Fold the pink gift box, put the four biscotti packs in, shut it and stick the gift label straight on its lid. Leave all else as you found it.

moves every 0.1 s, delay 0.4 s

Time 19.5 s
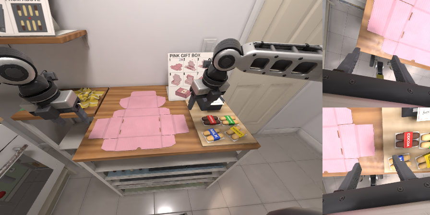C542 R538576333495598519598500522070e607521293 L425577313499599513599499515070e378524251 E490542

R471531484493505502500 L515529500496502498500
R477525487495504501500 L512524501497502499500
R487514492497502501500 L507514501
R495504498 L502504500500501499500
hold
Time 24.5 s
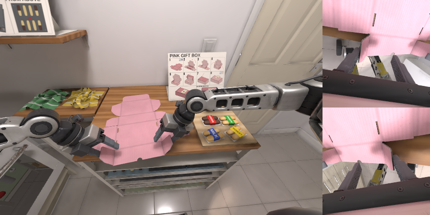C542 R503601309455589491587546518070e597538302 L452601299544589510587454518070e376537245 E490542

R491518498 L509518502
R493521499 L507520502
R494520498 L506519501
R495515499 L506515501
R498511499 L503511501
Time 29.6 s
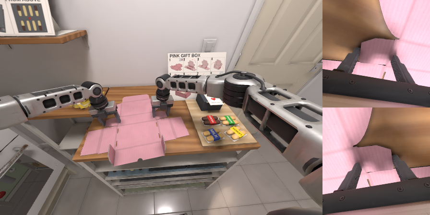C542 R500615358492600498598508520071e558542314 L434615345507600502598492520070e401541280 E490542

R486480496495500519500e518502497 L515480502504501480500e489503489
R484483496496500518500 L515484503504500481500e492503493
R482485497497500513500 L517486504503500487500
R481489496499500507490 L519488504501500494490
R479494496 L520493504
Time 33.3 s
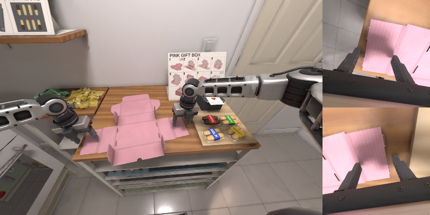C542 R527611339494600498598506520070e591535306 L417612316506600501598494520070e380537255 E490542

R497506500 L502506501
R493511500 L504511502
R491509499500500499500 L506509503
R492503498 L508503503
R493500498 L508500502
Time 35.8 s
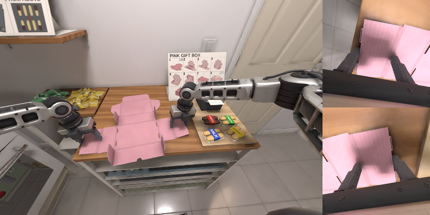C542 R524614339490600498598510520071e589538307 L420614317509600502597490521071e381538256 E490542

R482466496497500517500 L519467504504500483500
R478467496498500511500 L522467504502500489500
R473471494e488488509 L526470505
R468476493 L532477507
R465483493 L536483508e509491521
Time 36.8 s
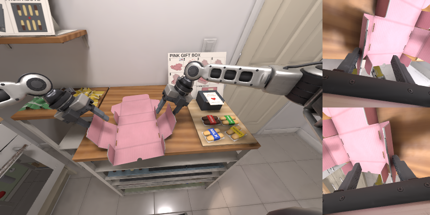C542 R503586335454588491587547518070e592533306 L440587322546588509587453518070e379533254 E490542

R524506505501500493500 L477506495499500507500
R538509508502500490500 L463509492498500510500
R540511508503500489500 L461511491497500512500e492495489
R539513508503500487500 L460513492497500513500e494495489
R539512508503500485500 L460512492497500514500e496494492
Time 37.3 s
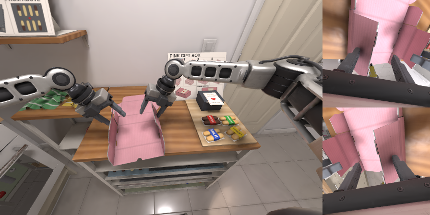C542 R489584332457590491588544518070e580531311 L454585324544589509588455518070e384533263 E490542

R539505508503500483500e503488498 L461505492496500517500
R536495508504500482500e500483499 L464495493496500519500
R521483505503500485500e494481501 L479483496497500515500
R505477500502500490500 L495477499498500510500
R499483499501500495500 L501483500499500505500
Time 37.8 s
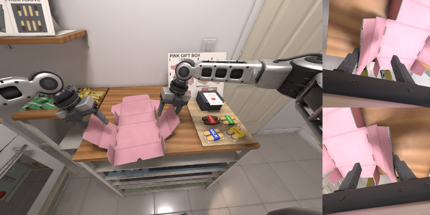C542 R510590336477597496595523520070e587529308 L433590320523597505595476520070e381530257 E490542

hold
hold
R499500501
hold
R498500500500497500526 L503500499501502500490
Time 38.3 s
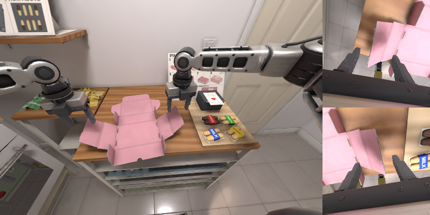C542 R520583338500600500598500520070e585521308 L424583318500600500598500520070e382525259 E490542

R490500499500486500500 L516499494505512500500
R481501499500475500500 L530498488509522500500
R476501499500469499500 L538498484512528499500
R476501500500468500500 L541498484513530499500
R477503500500468500500e480501506 L541501486513530499500
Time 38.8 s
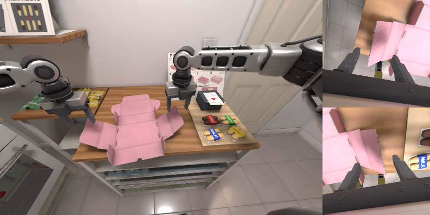C542 R519583338500600500598500522085e585521308 L424583318500600501598500519068e382524259 E490542

R478505500500468500500e481501505 L541505488513529499500
R478507500500468500500e480504505 L542510489512529499500
R479510500500469500500e482506504 L542514490512530499500
R481513501500469500500 L542516492513530499500
R482514501500468500500 L542516492513530499500e509511515
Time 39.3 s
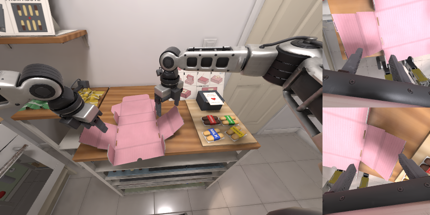C542 R508584338500600500572500569096e575522312 L444582310506598521595500470060e381525258 E490542

R484516501500468501500e490505501 L542516492512529498500e512511516
R485519501500469501500e486511502 L542517491512529499500e512514517
R486525501500474500500 L541518491513530499500e513516516
R488532500500481500500 L536521492512528499500
R492538500501490500500 L526529494509519499500
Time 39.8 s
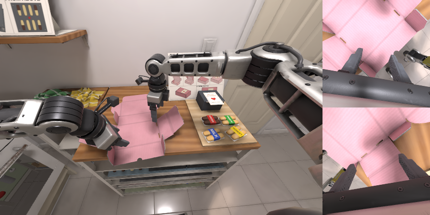C542 R497589338501600500521500598096e564525314 L467589305524591535565512425060e385530264 E490542

R497542500 L517538496504510499500
R499536500 L508538499
R499526500 L501531500500501500500
R500513500 L499517500
R500506500
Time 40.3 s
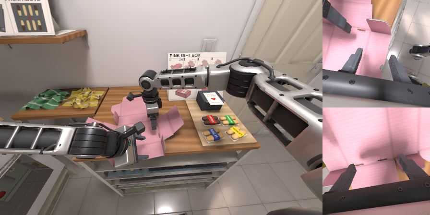C542 R490604338500600500480500598096e556534315 L486601301543582537522530407060e393540273 E490542

hold
hold
hold
hold
hold
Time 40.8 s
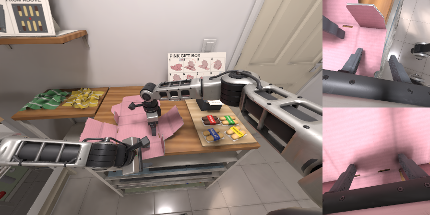C542 R489615339500600500479500598096e555541315 L488614301545582536519531407060e395549273 E490542

L499500501
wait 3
L499500511
L499499519
L499495515
L499490506e500489503
L498484507501499500500e499487502
L498483509e499486502
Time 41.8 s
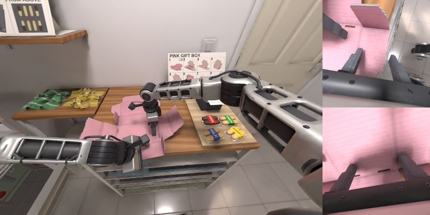C542 R489615339500600500479500598096e555541315 L488614304545582536519531407060e395549273 E490542

L498481513
L497481515
L496482519
L496485521
L495488524
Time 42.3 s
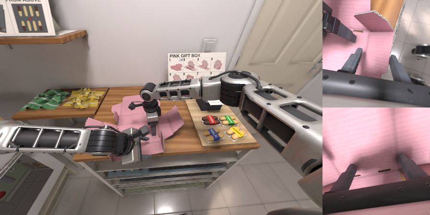C542 R489615339500600500480500598096e555541315 L488608307545582535519530406061e395543275 E490542

L495493522
L497502513501499500500
L499511503499500500470
L500516499496500499500
L499517498492499499468
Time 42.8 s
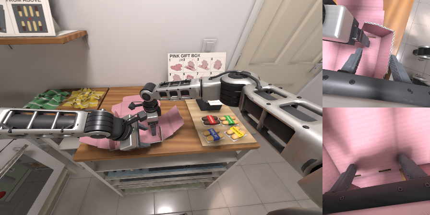C542 R489615339500600500479500598095e554541315 L486600315545582535519530406060e395535276 E490542

L500515497489499498500
L500510495486500498480
L500505496485500497500
L500503499487500498500
L500503498491500498500e503498503
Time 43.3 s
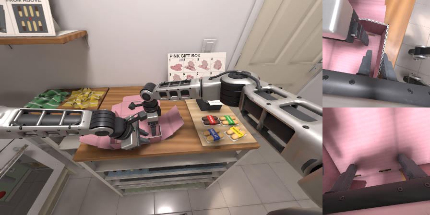C542 R489615339500600500479500598095e554541315 L486605315547584528520521404020e396536276 E490542

hold
L500506496
L500508496
hold
hold
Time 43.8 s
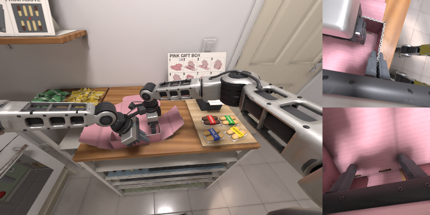C542 R489615339500600500480500598095e554540315 L486606315550585512520502402003e397535278 E490542

R502487501e504489501 L500508496497500500500
R502468504e504479502
R503454513500500500500e503476502
R504456520498500500500e500480501
R506468533496500499500e489488500
R506483542495500499500e476497500
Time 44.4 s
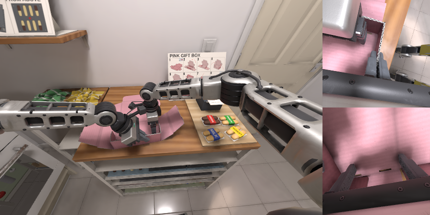C542 R490613339500600500479500598096e555539315 L486606315550585512520502402003e397535278 E490542

R506507538495500499500
R505526527496500499500
R504534513
R502531503
R500520499
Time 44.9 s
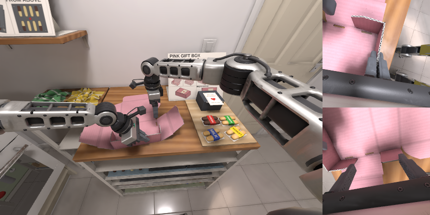C542 R492595353501600495479505598096e551531315 L486606315550585512520502402003e398535278 E490542

hold
hold
hold
R502503493
R503504486
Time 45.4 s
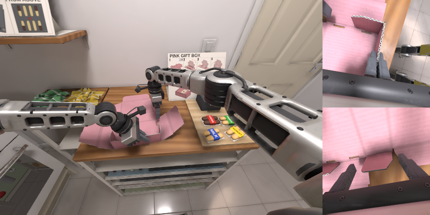C542 R494608359502600491479509597096e543540314 L486606315550585512520502402003e397535278 E490542

R503498487
R502491491
R501488490e511489501
R501488488
R502488484
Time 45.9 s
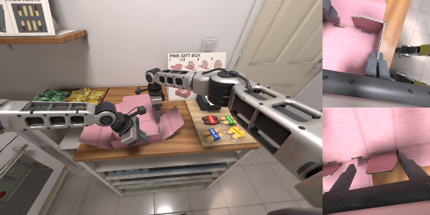C542 R494609356502600492479508598096e547540314 L486606315550585512520502402003e397535278 E490542

R502489481
R503490479
R503493477
R503496478
R503500479497500499493
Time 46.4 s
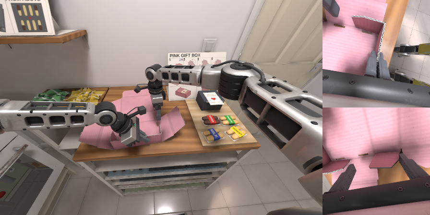C542 R495602351501600494480507598097e553535315 L487606314551585510518501402003e398535278 E490542

R503504481
R503507483496500499492
R502508485
R502510487497500500491
R502511488499500500500
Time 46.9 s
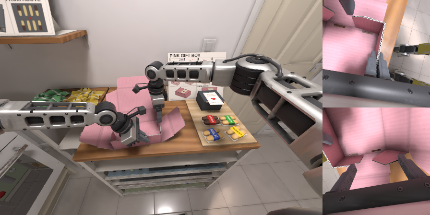C542 R496596342501600495480505598091e560531315 L486606314551585510518501402003e397535278 E490542

R503511490501500500494e505500500
R502512494501500500500
R501511498501500500500
R501510500500500500500
hold
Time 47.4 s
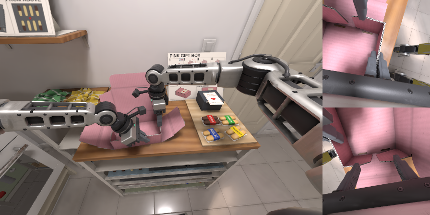C542 R497597336501600495480505598074e564531315 L486606314551585510518501402003e397535278 E490542

R501508501
hold
L499508500499498500519
hold
L500505502499498500500
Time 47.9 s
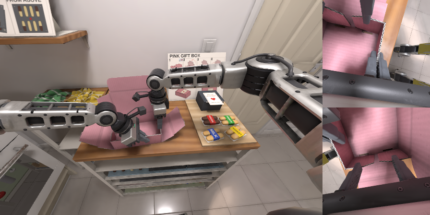C542 R497599334500600500480500598068e566531315 L486606314551585511518501402003e398535279 E490542

hold
L498498500
L489484497500501499500
L479468494500501498500
L469463494497496497500
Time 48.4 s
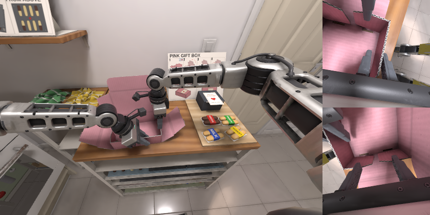C542 R497598334500600499480500598068e566531315 L486608314550586510520500402022e398536278 E490542

L462465495493489498500
L457470497488481499500
L455476498485475499500
L454479499484472499500e482487466
L453482500483471499500
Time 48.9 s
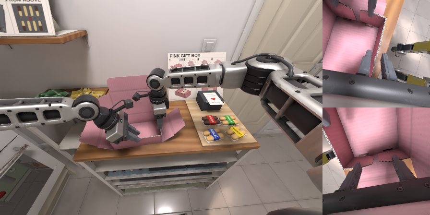C542 R497598334500600499480501598068e566531315 L476595311553584510524497403022e389531270 E490542

L453489503483471500500
L451498507483471500500
L450505510483471500500
L450509511483471499500
L451511511484472500500e498499494
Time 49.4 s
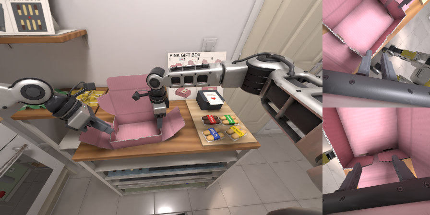C542 R497598334500600499480501598068e566530315 L451581310549586512565473429022e378524252 E490542

L451512512484472500500
L457515511485473500500
L466520510487477500500
L485526508492487500500
L502530505
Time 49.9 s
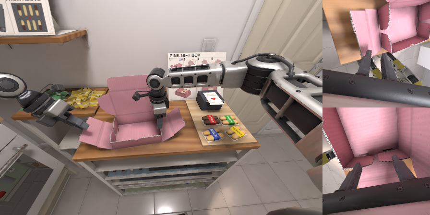C542 R498598334500600499480501598068e566531315 L425585315544589510589458484022e375526243 E490542

L507521503500499501500
hold
hold
hold
L511501503500500498500
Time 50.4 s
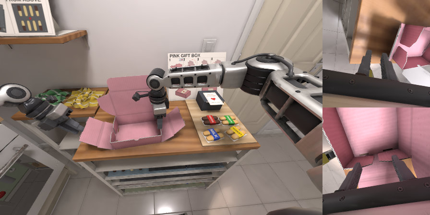C542 R497598334500600499480501598068e566531315 L415597318542591507589458515022e376529247 E490542

L524502506501500495533e503501508
L531502508502501490500e503504508
L534501507502501485529e503507507
L540503507502500483500
L545504507502500485505
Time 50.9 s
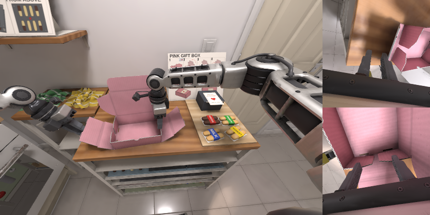C542 R498598334500600499480501598068e566531315 L418598319543590508588456515023e376529248 E490542

L544505507501500490500
L540505506500501496494
L532502507500500502500e509496518
L525502505499500507490e510489520
L517506504497500513500e513483522
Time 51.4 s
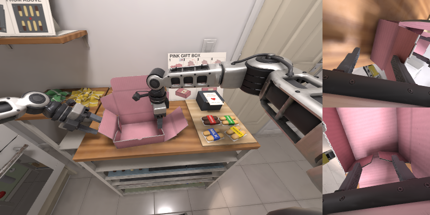C542 R498598334500600499480501598068e566531315 L438597323566574512573433513070e378533252 E490542

L511510502496500519500
R501509499499500500500 L506512502496500523500
L502515501496500524500
L500515501496500523500
L498516500496500522495
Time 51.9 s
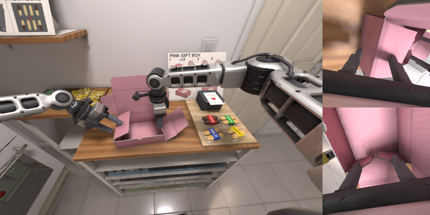C542 R498598334500600499480501598068e566531315 L452600325553584509583446515060e385528264 E490542

L497517500496500520500
L495516500496500518493
L494511500497500514500
L493510500498500511489
L492508499499500506500
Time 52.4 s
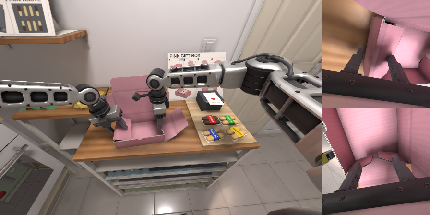C542 R497598334500600499480501598068e566531315 L452606325519598504597480517055e395521275 E490542

L492506499499500502482e495508498
L493503499e494506497
R502509500 L491501499500500502490e496500497
L492500499500500502480
L495499500
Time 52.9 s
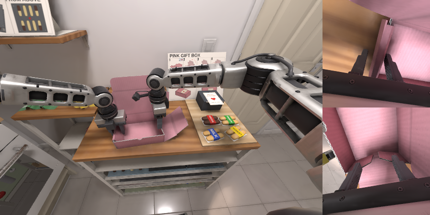C542 R497598334499600499480501598067e566531315 L450610325501600500599499517024e404519282 E490542

hold
hold
hold
L499503501499500500507
L499507501
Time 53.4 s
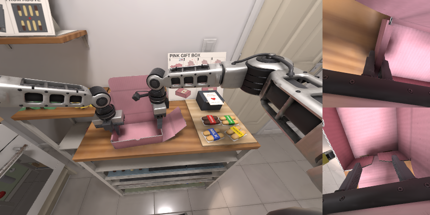C542 R497598334499600499480500598068e566531315 L448610324500600501599500517009e402520281 E490542

L500511501
L500515501
L499514500500500500507
L500514500499500499523
L500513500499500499500
hold
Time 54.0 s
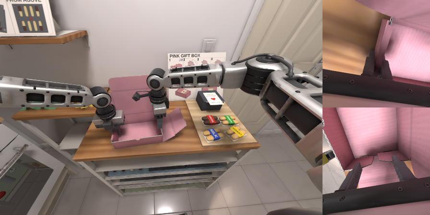C542 R497598334499600499480500598068e566531315 L448611325500600500599500517009e402521282 E490542

L500499501
L500496501
L500479501
L499460501
L498453501e495473490
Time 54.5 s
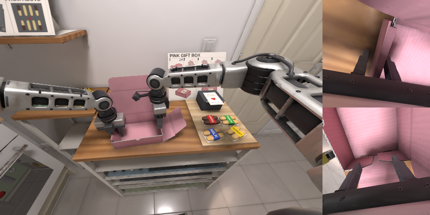C542 R497598334500600499480501598068e566531315 L448614325500600500599500517032e403523282 E490542

L497459500
L491479499
L488499499
L491510500
L496514500
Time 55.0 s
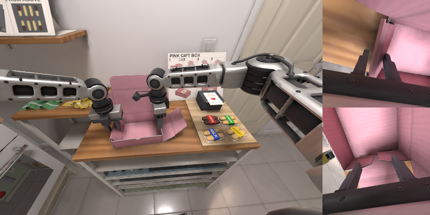C542 R497598334500600499480500598068e566531315 L448600325500600500599500517033e401515279 E490542

L500515500
L499515500
hold
L496514500
hold
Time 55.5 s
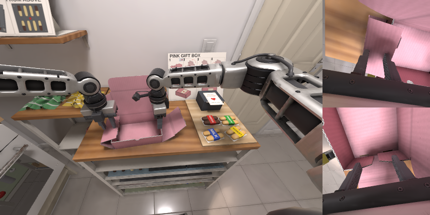C542 R497598334500600499480501598068e566531315 L444597324500600500599500517032e398514276 E490542

hold
L501503501
L505498501
L508510502
L507526502e510509511
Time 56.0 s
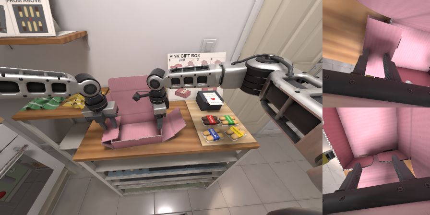C542 R497599334499600500480500598068e565531315 L444598325502600501599497517033e397515276 E490542

L501536501e508514510
L497545500499500501468e506519509
R498503504499500500500 L498503504499500500500
hold
L498505502500500500527
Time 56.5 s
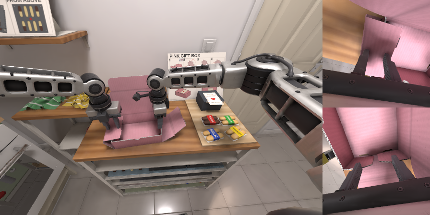C542 R498599335500600500480500598067e565531315 L448598325501600501599499517033e400515279 E490542

hold
hold
L499504500
hold
R500505500 L496504499500500501494
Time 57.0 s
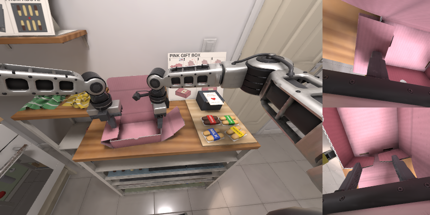C542 R498598334499600500480500598068e566531315 L448598326501600501599499517003e400515278 E490542

R500509500 L490504497500499501500
R501512500 L484505496499499500513
L482507496499499497500
R501512500500500499496 L482509497501500492535
L485512498502500486500
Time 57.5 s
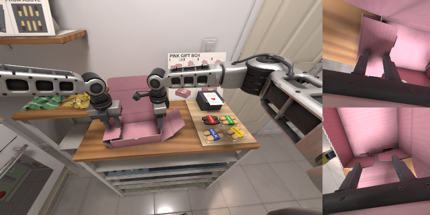C542 R498599335499600500480500598068e566531315 L448598326501600501599499517033e400515278 E490542

R500511500499500499496 L489514498503500481540e475519476
L494516500503500479540
R500510501 L503515502503500478530
L508511502503500480500
L509507503503500484488
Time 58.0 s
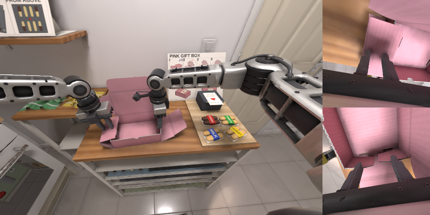C542 R498599335500600500480500598063e566531315 L441599324515599503597484517026e390519270 E490542

hold
hold
L498504501500499501500
hold
hold
